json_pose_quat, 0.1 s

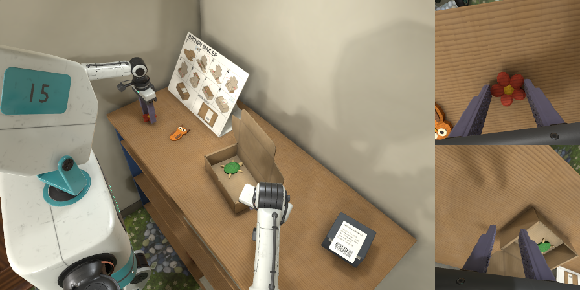R 516 -154 160, 24 32 -92, -58 80 13, 40. L 400 539 28, 0 0 -100, -16 99 0, 58. Base. Camera 180 -496 979, 32 58 -75, 87 -49 0
{"right": {"position": [0.516, -0.154, 0.160], "rotation": [0.165, -0.288, 0.936, 0.122], "gripper": 0.040}, "left": {"position": [0.400, 0.539, 0.028], "rotation": [0.000, -0.080, 0.997, 0.000], "gripper": 0.058}, "base": [0.000, 0.000, 0.000]}

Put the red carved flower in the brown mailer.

{"left": {"position": [0.400, 0.537, 0.085], "gripper": 0.048}}
